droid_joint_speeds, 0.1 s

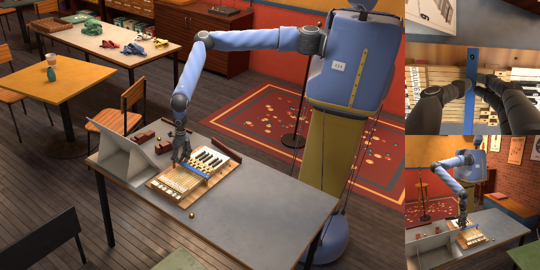R joints 84 72 -111 86 -65 1 -63, 647 -697 101, -2 1 -100, -98 21 2, 4, tips 0 -13 174, 15 13 177, -15 13 176. Torso joints 862. Base. Camera 1999 88 1293, -75 -37 -55, -45 89 2

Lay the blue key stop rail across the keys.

[0.00, 0.00, 0.00, 0.00, 0.00, 0.00, 0.00, 1.00, 0.000, 0.000, 0.000, 0.000, 0.000, 0.000, 0.000, 0.000, 0.000, 0.000, 0.000, 0.000, 0.00]
